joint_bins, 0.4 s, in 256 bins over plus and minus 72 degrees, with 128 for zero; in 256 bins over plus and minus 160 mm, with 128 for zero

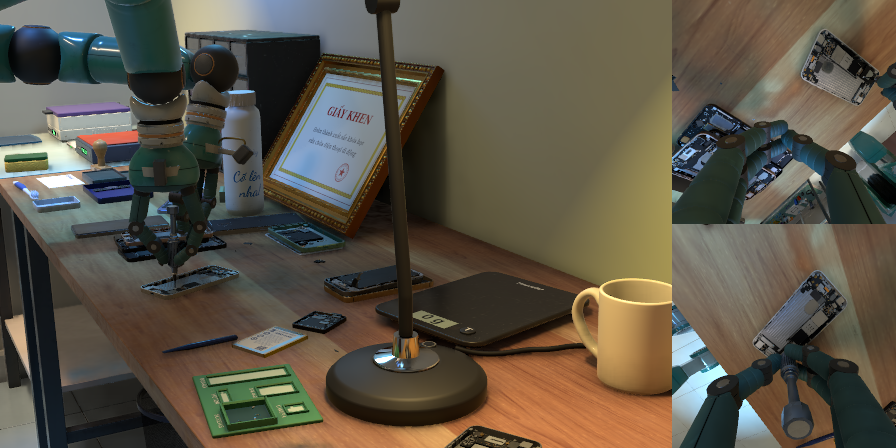R joints 137 48 -121 102 111 -53 92, 497 -89 54, 1 0 -100, 92 -39 1, 3, tips 0 -9 145, 12 9 146, -12 13 145. L joints 107 35 -74 60 -77 92 -90, 562 49 56, -29 -12 -95, -70 -65 29, 0, tips 0 6 145, 12 -4 146, -12 -3 146. Torso joints 381. Base. Camera 172 -1256 391, 43 87 -25, 90 -45 -2

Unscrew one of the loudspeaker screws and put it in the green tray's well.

122 132 137 130 120 122 51 0 128 128 128 128 128 128 128 128 128 128 128 128 128 128 128 128 0 128 128 128 128 128 128 128 128 128 128 128 128 128
